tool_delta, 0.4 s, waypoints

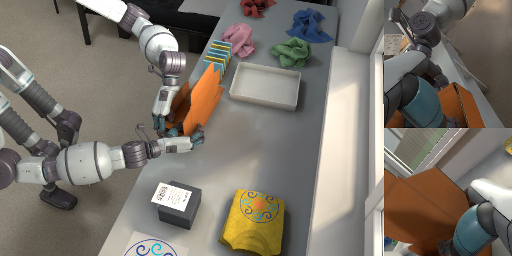R 0 1015 896, 41 21 89, 91 1 -42, 30, tips 21 33 153, 30 83 154, 6 83 154. L -96 1045 926, 16 98 -8, 34 2 94, 52, tips 21 -22 154, 30 -94 154, 6 -94 155. Base. Camera 1830, 0 75 66, 100 0 0

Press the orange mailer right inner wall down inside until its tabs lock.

R500500499t500500500i500500500m500500500 L503496516500500500494t500500499i500508500m500506500
